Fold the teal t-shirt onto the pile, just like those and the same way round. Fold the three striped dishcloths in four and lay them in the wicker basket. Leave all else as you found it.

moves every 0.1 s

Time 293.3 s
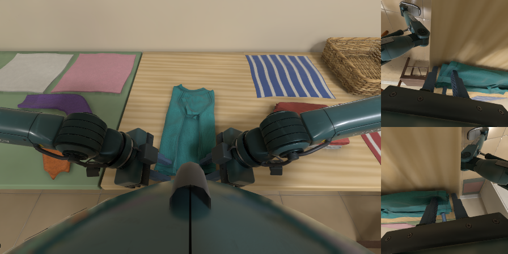C551 R506601299445583509500511401032e608534294 L485601298555583509500489599031e382536291 E500552

R500502500 L500502500
hold
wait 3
R500502501500500500495 L500502500500500501496
R500502502 L500502501
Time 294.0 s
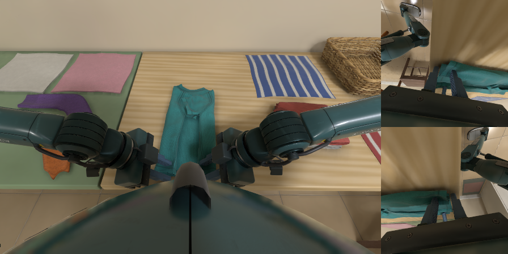C551 R506601299446583509500511401028e608534294 L485601298555583509501489599027e383536291 E500552

R500502503500500500494 L500502503500500500496
R500502503 L500502504
R500502503499500499493 L500502503500499500493
R500502504 L500502504
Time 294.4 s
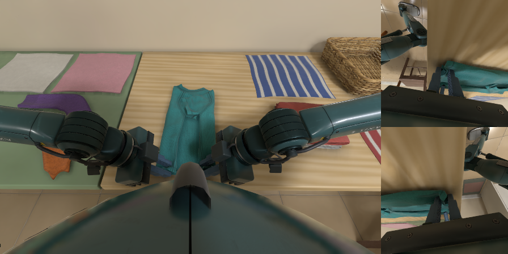C551 R505601300446584508501510401016e608533295 L485601299555583509500489599017e383536291 E500552

R500503503499500500496 L500502503499500500496
R500503503 L500502503
R500503503500500500496 L500502503500500501496
R500502504 L500502503
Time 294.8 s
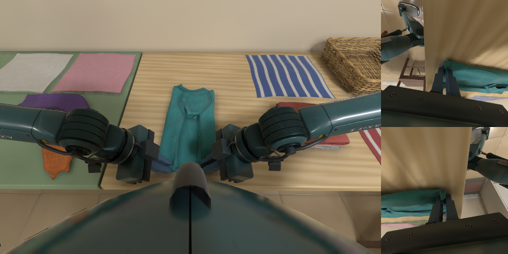C551 R505601301445583509501511401009e608533295 L485601300555583509500489599008e383536291 E500552

R500503503500500499497 L500503503499500500497
R500503503 L500502504
R501502503 L499502503
hold
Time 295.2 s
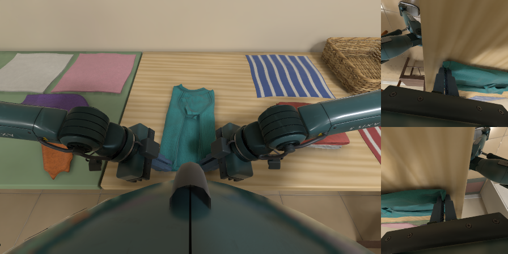C551 R505601302445583509501511401005e607533295 L485601301555583508501489599004e383536291 E500552

R500503502
R500503501499501500490 L500502502500500501490
hold
R501503501500500499500
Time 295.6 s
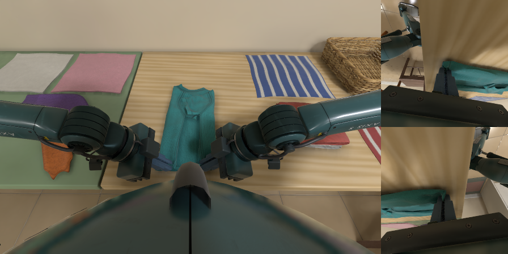C551 R505601302445583508500510401004e607533295 L485601301555583508501489599003e383535292 E500552

L499502501
hold
R501502501 L500502501500499500500
hold
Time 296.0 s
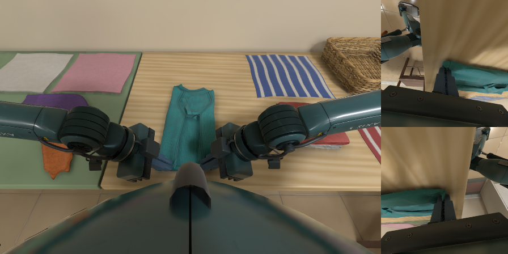C551 R505601302446583509501511401004e607533295 L485601301555583509500489599003e383536291 E500552

hold
R500503501
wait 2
R501500501 L499500501
R501497501499500500500 L499497501499500500500
R500492502498501500500 L500492502
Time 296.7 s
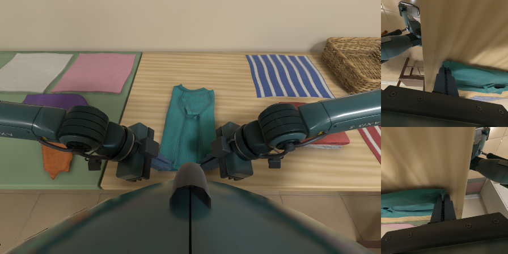C551 R506600302446584508501510401003e607532295 L485600301555583509500490599003e383535291 E500552

R500488503498501500500 L501487503498500500500
R500484504498500500500 L501483504
R500481506497500500500 L500481506498501500500
R500480509497500500500 L500480508497501500500
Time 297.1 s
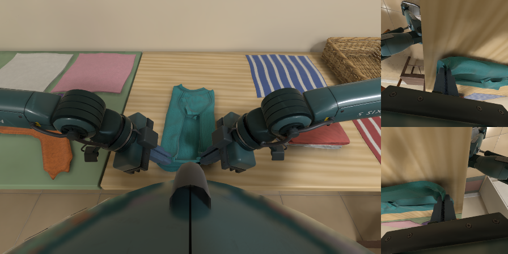C551 R506594304446584506500507400003e608528294 L485593303555584506501492600003e383531291 E500552

R500480511497500500500 L501480510
R501482513497501500500 L502482513498500500500
R501482515497501500500e499489499 L501483515497500500500e504488503
R501483517 L501483517497501500500
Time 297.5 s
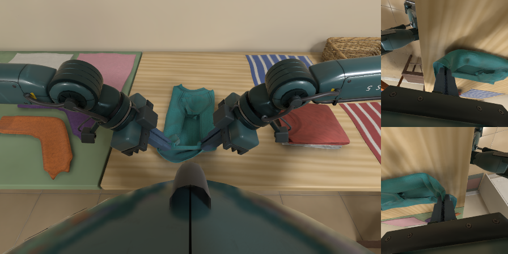C551 R506586309446584503499502400003e608524293 L486586308555584503501496600003e383527291 E500552

R501484518498500500500 L501484518497501500500
R501485519497500500500 L501485520
R501487521497500500500 L501486522498500499500
R501488523497501500500 L501488523497500499500
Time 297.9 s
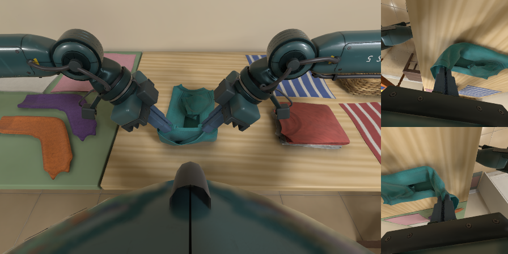C551 R506579317446584500499499400003e607522294 L486579317555584500502499600003e385525293 E500552

R501490524497501500500 L502489523497500500500
R501491525498500500500 L502491524498500500500
R501493524498500500500 L501493524498501500500
R501496515 L500497516
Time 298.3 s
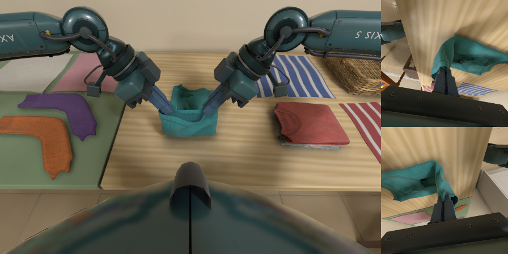C551 R507575327446584497498495400003e604523296 L487575327555584497502503600003e389524297 E500552

hold
hold
hold
L500500500
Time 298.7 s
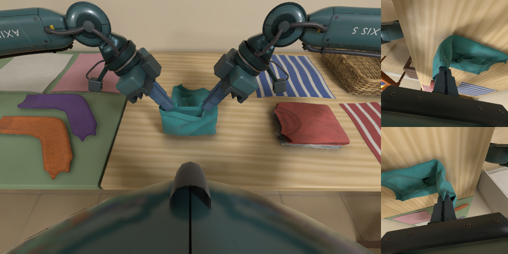C551 R507575329446584497498495400003e604523297 L487575328555584496503503600003e390525297 E500552

R500500501499500500500 L500500501
R501499510498501500500 L501498510499500500500
R501498520498501500500 L501497521498500500500
R501498526497500500500e490501508 L501499526497500500500
